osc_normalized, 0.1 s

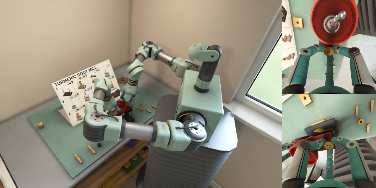R 393 -99 161, 9 15 -99, -98 -16 -11, 19, tips 0 -17 146, 17 5 145, -14 11 145. L 463 18 161, -9 -15 -99, -99 -10 11, 20, tips 0 17 145, 15 -11 145, -17 -6 145. Base. Camera 166 700 986, 14 -73 -67, -97 -25 6

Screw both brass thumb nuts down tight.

[0.000, -0.004, -0.005, 0.020, 0.014, -0.072, 0.94, 0.000, 0.018, -0.012, -0.021, -0.010, -0.018, 0.015, -0.015, -0.019, 0.004, 0.000, 0.000, -0.003, -0.003, -0.098, 0.93, 0.000, -0.021, -0.013, -0.016, 0.014, -0.026, 0.024, 0.006, -0.026, 0.000, 0.000, 0.000]
